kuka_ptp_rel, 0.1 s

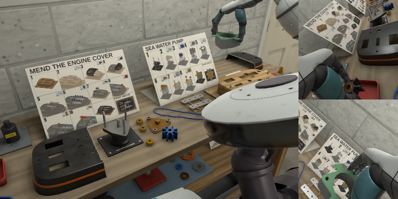R joints 137 60 -57 90 91 -93 6, 751 -390 344, 3 2 -100, 91 42 4, 96, tips 21 1 154, 30 117 155, 6 119 155. L joints 130 85 -77 88 116 -80 -44, 665 597 113, 0 -1 -100, -67 74 0, 18, tips 22 -30 153, 23 -83 155, 9 -54 83. Torso joints 271. Camera -56 305 632, 80 -33 -51, -39 -92 -2

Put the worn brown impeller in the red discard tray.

R: GRIP(81.5)
L: PTP_REL {A1 -0.35, A2 0.13, A3 -0.06, A4 -0.34, A5 0.14, A6 0.08, A7 -1.05}
L: GRIP(3.5)
